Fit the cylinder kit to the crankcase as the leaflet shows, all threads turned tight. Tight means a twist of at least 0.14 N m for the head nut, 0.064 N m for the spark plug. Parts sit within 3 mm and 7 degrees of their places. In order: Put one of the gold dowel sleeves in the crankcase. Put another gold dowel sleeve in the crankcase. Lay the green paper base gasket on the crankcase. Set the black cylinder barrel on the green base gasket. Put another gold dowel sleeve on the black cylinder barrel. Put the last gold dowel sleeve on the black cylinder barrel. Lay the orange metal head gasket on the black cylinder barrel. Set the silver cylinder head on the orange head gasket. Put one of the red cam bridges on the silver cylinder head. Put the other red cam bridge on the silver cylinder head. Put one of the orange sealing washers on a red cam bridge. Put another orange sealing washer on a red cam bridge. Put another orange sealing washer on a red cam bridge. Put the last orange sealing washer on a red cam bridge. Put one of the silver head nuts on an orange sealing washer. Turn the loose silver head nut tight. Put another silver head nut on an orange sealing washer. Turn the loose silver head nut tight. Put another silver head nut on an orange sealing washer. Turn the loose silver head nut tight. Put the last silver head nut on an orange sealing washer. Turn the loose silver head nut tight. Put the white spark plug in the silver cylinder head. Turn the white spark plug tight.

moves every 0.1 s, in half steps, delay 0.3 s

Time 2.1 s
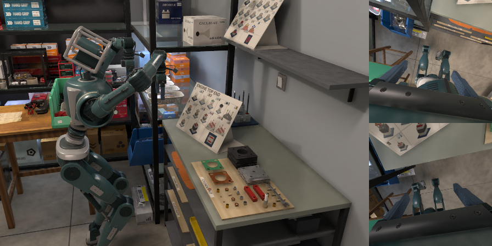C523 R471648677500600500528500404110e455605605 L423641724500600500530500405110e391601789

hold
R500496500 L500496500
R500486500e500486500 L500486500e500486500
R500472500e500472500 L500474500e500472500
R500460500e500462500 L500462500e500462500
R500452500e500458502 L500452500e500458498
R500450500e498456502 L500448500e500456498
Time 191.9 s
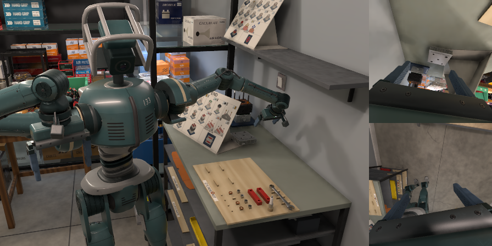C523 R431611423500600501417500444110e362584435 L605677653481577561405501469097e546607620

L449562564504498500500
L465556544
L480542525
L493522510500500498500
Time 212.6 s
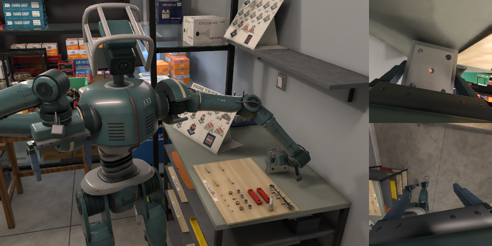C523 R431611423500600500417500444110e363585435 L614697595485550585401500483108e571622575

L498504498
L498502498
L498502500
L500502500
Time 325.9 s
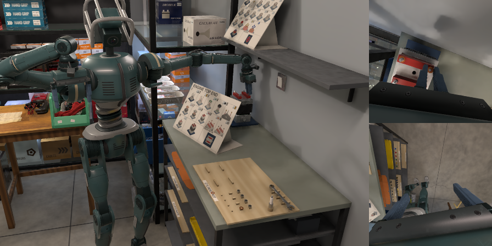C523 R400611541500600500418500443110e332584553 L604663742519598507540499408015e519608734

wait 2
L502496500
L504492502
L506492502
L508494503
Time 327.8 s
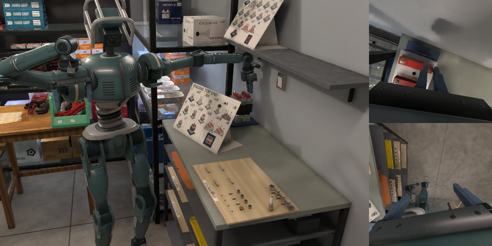C523 R400611541500600500418500443110e332584553 L605661742518598507540499408015e521609733

L498500500
L494502500502500502500
L490504499
L492506497
L496508500500502500500
L498508500
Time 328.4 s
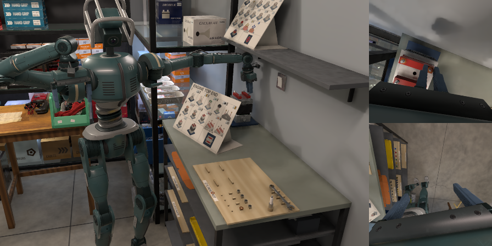C523 R400611541500600500418500443110e332584553 L604661743517598508540500408015e520609733

L500506500
L500504500
L500506500
L500510500
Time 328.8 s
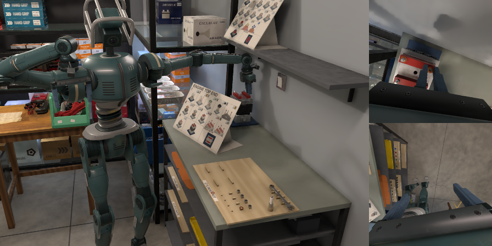C523 R400611541500600500418500443110e332584553 L603663742517598508539501408015e519608734

L500508500
hold
hold
hold
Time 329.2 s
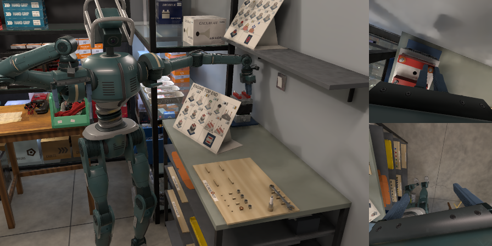C523 R400611541500600500418500443110e332584553 L603664742517598508539500408015e519609734

L500500500500500500510
hold
hold
hold
L502488498
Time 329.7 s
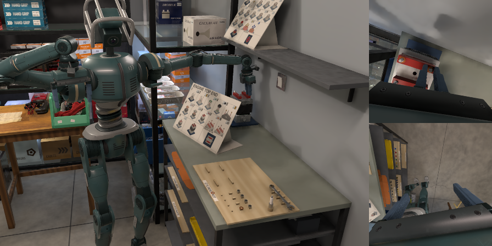C523 R400611541500600500418500443110e332584553 L603664742517598508539501408025e519609734

L503470490502500498500
L506464466507500490500
L513474431516500477500
L512490419514500479500
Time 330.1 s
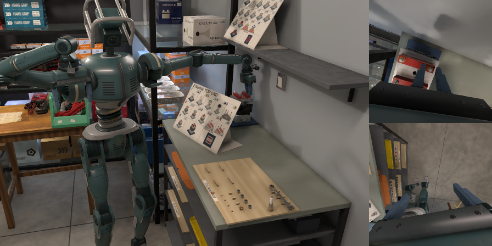C523 R400611541500600500418500443110e332584553 L604661741518598508539501408025e519608734

L503504434504500494500
L495510466495500508500
L489512491491500515500
L490506503491500515500
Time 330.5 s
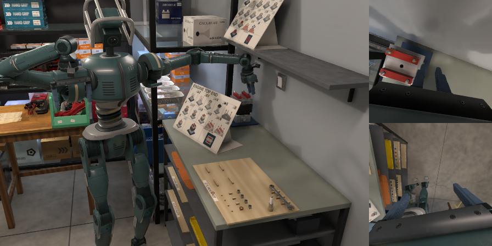C523 R400611541500600500418500443110e332584553 L606658727529594516539504408025e518607736

L496502502493500508500
hold
hold
hold
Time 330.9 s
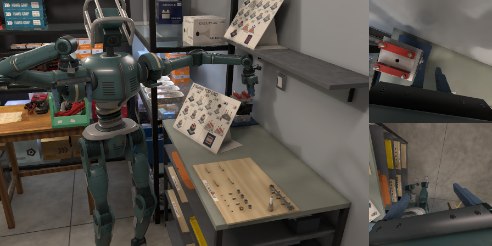C523 R400611541500600500418500443110e332584553 L604660726520597511539502408025e520608734

hold
B501500500
B509497500
B523492500
B535487501
B539486501
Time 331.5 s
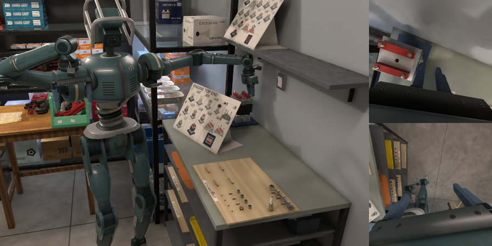C523 R400611541500600500418500443110e332584552 L604660726521597510539502408025e520608733

L500500496 B534488501
B520493500
hold
hold
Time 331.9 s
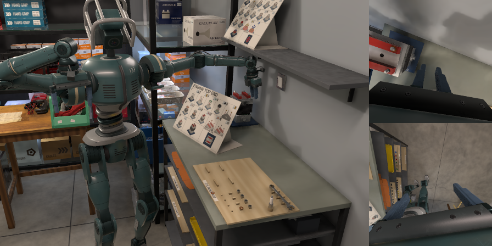C523 R405612526500600501418500442110e337584536 L608660711520597511539502408025e524608717

hold
hold
hold
hold
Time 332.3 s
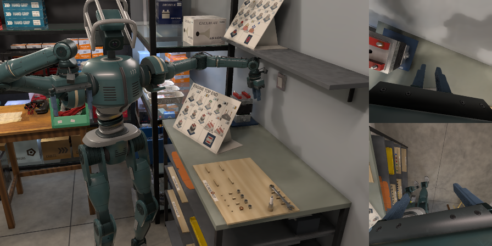C523 R405611524500600500418500442110e337584534 L609660709521597510539502408025e524608716

hold
L494504475500500502500
L488510447502500504500
L482512414502500506500
